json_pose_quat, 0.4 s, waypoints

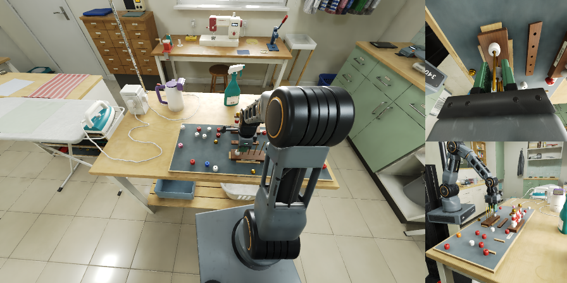R 428 -57 94, 1 0 -100, 97 -23 1, 23. Base. Camera 15 154 672, 63 -10 -77, -16 -99 0
{"arm": {"position": [0.428, -0.057, 0.094], "rotation": [0.003, 0.783, 0.622, 0.002], "gripper": 0.023}, "base": [0.000, 0.000, 0.000]}

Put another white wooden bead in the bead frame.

{"arm": {"gripper": 0.044}}
